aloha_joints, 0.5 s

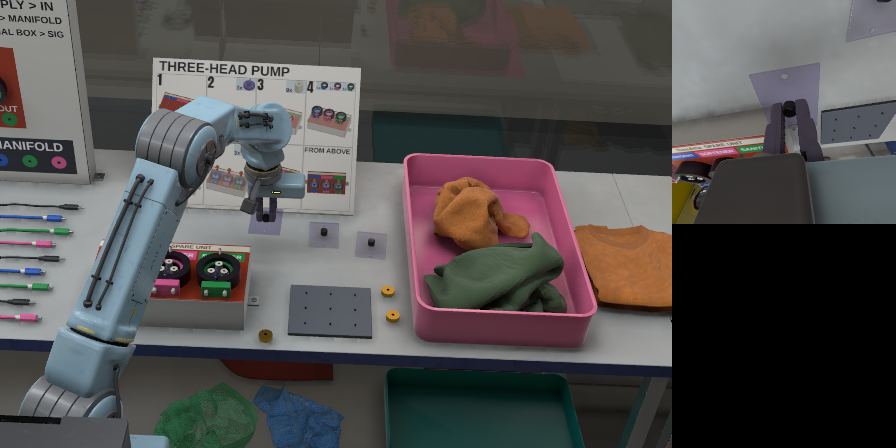R joints 25 42 3 79 -22 69 -41, 612 -229 96, 0 0 -100, 1 -100 0, 12. Torso joints 470. Camera -809 -322 1177, 79 -3 -61, 1 -100 5
[0.428, 0.727, 0.059, 1.380, -0.378, 1.212, -0.709, 0.17, 0.470]

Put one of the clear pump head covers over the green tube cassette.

[0.439, 0.358, 0.074, 1.882, -0.316, 1.062, -0.677, 0.00, 0.470]
